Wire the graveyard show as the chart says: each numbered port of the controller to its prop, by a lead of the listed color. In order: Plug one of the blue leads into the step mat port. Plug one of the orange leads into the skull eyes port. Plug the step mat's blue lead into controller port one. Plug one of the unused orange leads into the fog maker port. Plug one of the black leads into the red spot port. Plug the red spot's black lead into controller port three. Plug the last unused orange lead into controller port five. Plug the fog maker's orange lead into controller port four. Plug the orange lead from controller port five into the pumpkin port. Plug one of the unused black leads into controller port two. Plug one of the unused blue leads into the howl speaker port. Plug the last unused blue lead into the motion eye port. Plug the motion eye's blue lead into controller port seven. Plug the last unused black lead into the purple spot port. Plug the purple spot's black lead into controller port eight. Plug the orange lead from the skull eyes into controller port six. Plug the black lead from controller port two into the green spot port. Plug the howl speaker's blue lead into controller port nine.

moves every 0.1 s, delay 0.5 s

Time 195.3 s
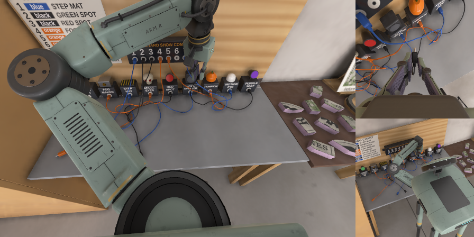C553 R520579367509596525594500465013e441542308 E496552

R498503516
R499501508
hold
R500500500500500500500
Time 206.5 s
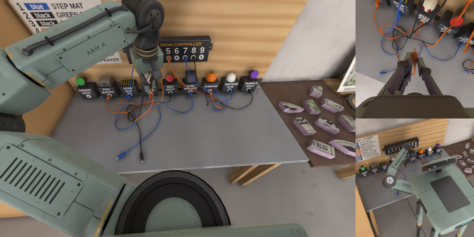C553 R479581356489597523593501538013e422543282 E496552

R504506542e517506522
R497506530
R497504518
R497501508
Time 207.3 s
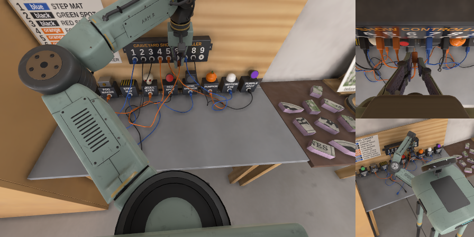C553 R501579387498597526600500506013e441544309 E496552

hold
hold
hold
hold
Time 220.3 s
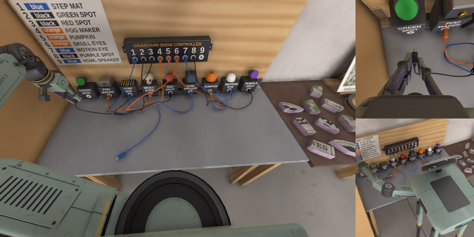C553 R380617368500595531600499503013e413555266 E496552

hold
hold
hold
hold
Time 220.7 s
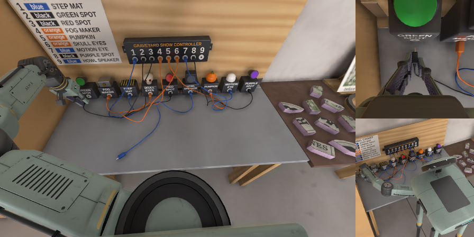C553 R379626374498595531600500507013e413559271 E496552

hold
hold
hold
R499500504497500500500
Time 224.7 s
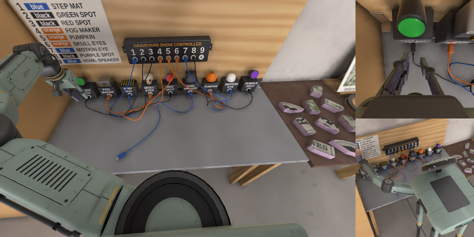C553 R383613371497596526600501508026e415550269 E496552

R533502466500460499500e499504478
R531502468499461499500e499505486
R530501469499460499500e501499492
R530502470500459499500e501498496
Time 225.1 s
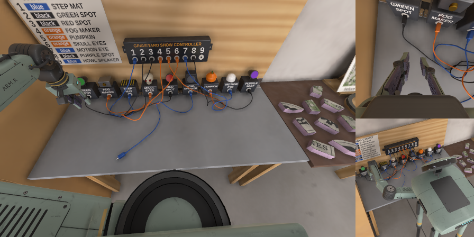C553 R399609353489596525593501538026e413547247 E496552

R529501470500459499500e500501499
R530502469500459499500
R530502469499461499500
R532502469499461500500
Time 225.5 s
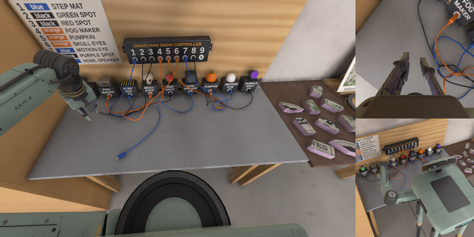C553 R413610338478596515556500583026e413548239 E496552

R533502468499462500500e499501501
R535504466500463499500e498505498
R532509468500468499500
R527514473499476499500
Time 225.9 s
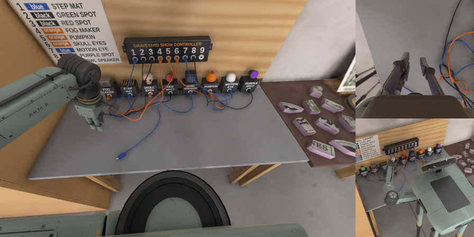C553 R426611325474597501499499600026e414546238 E496552

R518516482499485499500
R508515492499493499500
R502510498
R501505500500500500500
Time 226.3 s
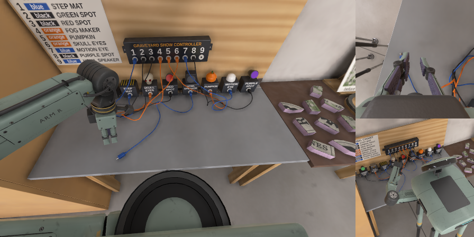C553 R440613311477597488449499586026e415545237 E496552

hold
hold
hold
hold
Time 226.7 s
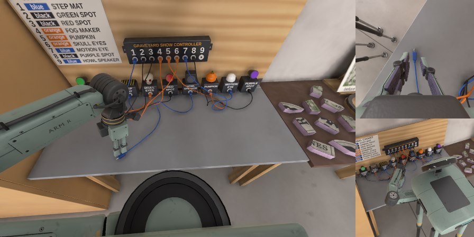C553 R445619306480597484437500578026e414547237 E496552

hold
R500500501
hold
hold
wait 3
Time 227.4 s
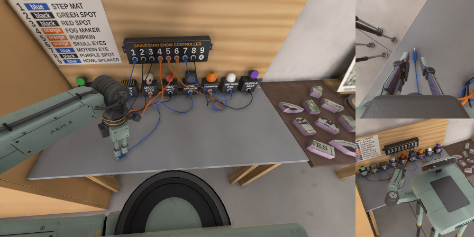C553 R445619306480597484437500578026e414547237 E496552

hold
R501508499499499500500
R502517499499498501500
R501521500
R500520500
R500516500
R500511500
R500506500
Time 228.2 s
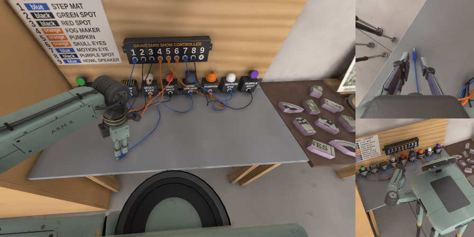C553 R445621306480596483437500577026e413548239 E496552

R501503500e500498501
hold
hold
hold
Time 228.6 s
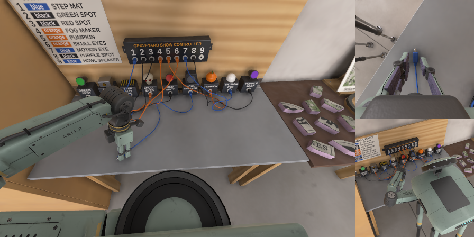C553 R445629306479596483436500577026e412551241 E496552

R500500500500500500474
hold
hold
hold
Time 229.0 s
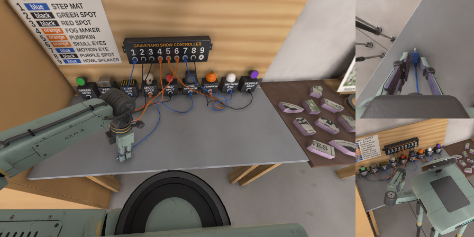C553 R445630306479596483436500577026e412551241 E496552

hold
hold
hold
hold
hold
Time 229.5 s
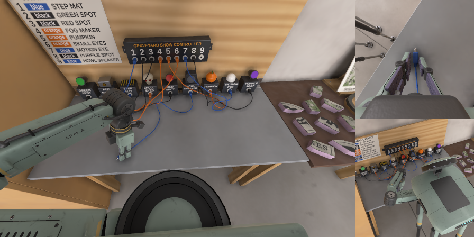C553 R445630306479596483436500577014e412551241 E496552

hold
R500491500
R500480501
R505464503
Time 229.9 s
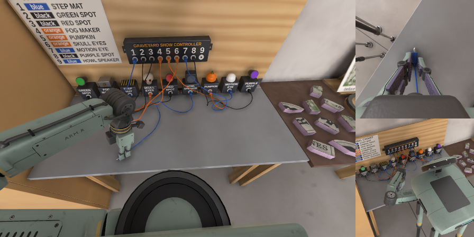C553 R445630306479596483436500577013e412551241 E496552

R512452507
R526450515499501500500
R539457522499505500500e505485543
R546467527499515500500e505493554
R549475529499526500500e511487554
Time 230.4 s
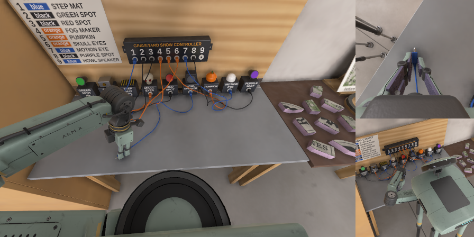C553 R446624306479596483436500577013e414547240 E496552

R547480528500533500500e516485550
R547481527500537500500e516491547
R543483525500537499500e515498542
R541484524500538499500
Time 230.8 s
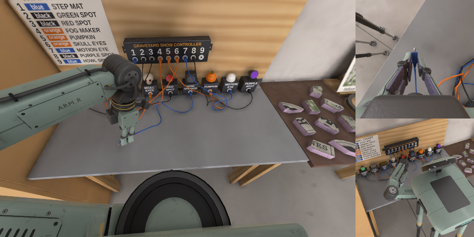C553 R458604314478596484441500581013e416540256 E496552

R539485523500539500500
R539485523501539500500
R540484523501539500500
R540484523501540500500e517504530
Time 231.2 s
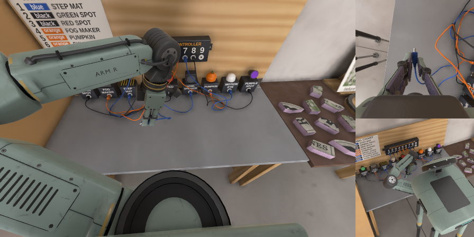C553 R479595325472596496487500599013e424536277 E496552

R540484523500540500500e518504528
R541484524500539500500e519506528
R542484527501537500500e521507528
R542484531501536499500e523508528
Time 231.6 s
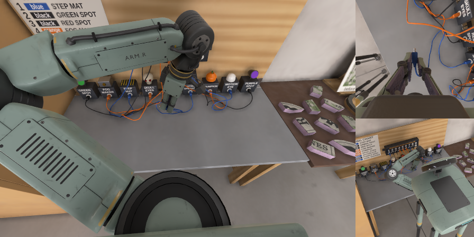C553 R496588335475596512544500590013e431537292 E496552

R538486541501533499500e524509528
R530491551501527500500e524510526
R517498559501515500500e523509523
R505503561e520508518
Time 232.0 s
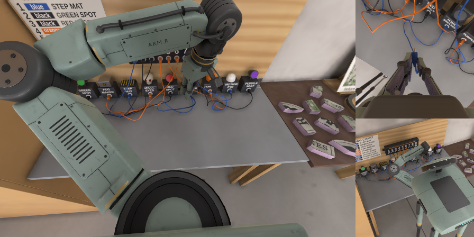C553 R514581346485596524587501550013e440539305 E496552

R498505554e516507514
R496505544e513506510
R497503530e509504507
R497502519e505503504
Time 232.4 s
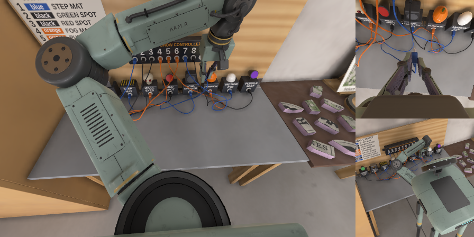C553 R529576365497596528600500508013e451543316 E496552

R498501508e501501501
hold
hold
hold
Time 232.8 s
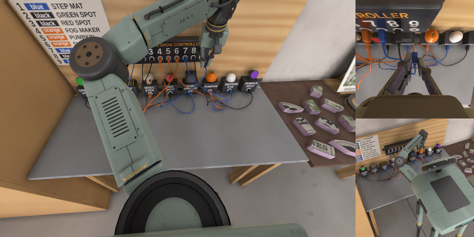C553 R529578387498596528600500506013e458546322 E496552

hold
hold
hold
R500500504498501500500
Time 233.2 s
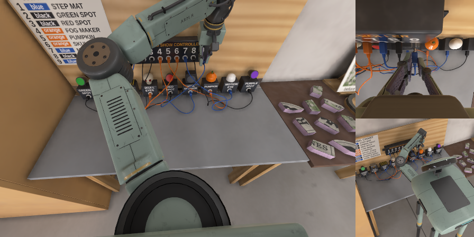C553 R528578390498596529600500507013e458546322 E496552

R500500508496501499500
R500500509
R499500508499500500500
R499500507
R500500508
R500500509
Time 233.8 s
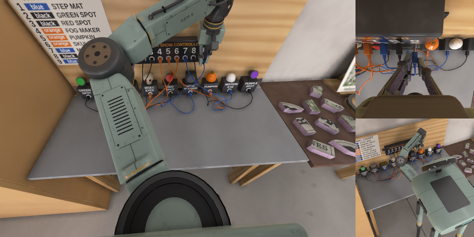C553 R528578391499596526600500506013e460547323 E496552

R499500509
R499500509
R499501509
R500500506
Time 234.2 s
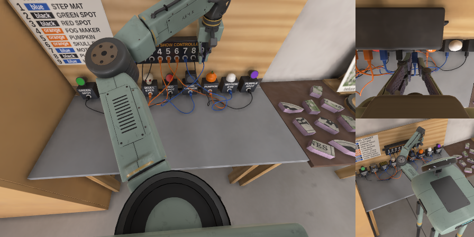C553 R528578394499597525600500506013e462547325 E496552

hold
hold
R500501502
R500501499
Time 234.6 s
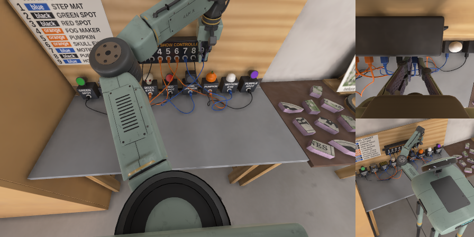C553 R528578396499597524600500506013e464547325 E496552

R500500498
hold
hold
R500500499500500500513
hold
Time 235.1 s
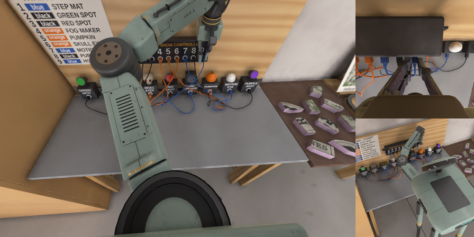C553 R528578396499597525600500506013e463547325 E496552

hold
hold
hold
hold
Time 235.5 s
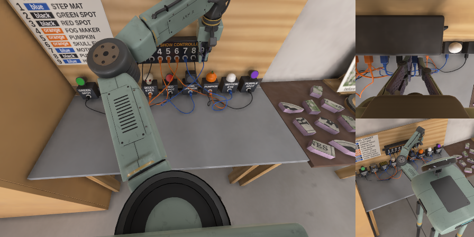C553 R528578395499597526600500506013e462547325 E496552

R500496497
R501489493e499491496
R501486480e494487492
R502487460
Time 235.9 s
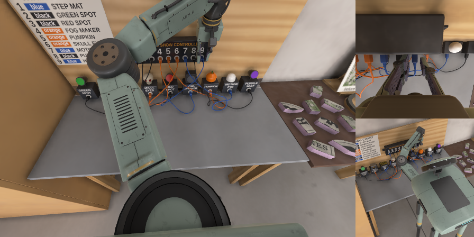C553 R528578395499597526600500506026e462547325 E496552

R492492448
R474499445499500500500
R457505450e451506467
R445507459e448510460
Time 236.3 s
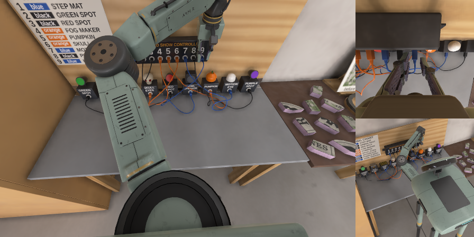C553 R528575391499597526600500506026e461544323 E496552

R439507464e449511453
R437508467e453505444
R438507468499500500540e458507442
R438507468499500500540e464505436
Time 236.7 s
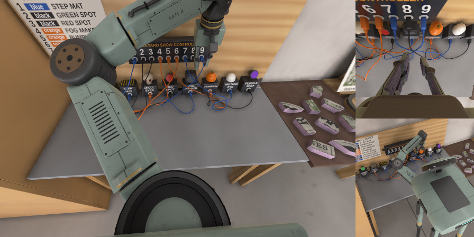C553 R519573369499596527600500506026e444545312 E496552

R436508468499500501540e469508433
R437507469499500501540e477510434
R437507469499500500540e483510432
R437508468498500500540e487516435
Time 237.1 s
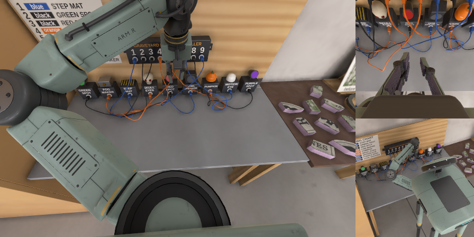C553 R492577354499596527600499506026e423549289 E496552

R437508467499500500540e494513435
R437508468499500501540e500510438
R437507468499499501540e502515445
R439507469499499500538e506513452
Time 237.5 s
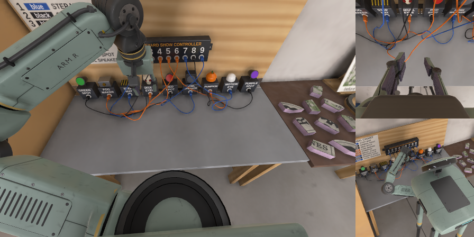C553 R465580340499596526600499506055e412553259 E496552

R445506473e509504457
R456505478500500501500e508503469
R466504483e505506480
R479503490e502505490
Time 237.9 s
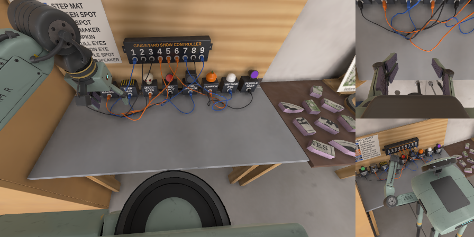C553 R438583326499597526600499506091e411560232 E496552

R489501495
R495500498
hold
hold
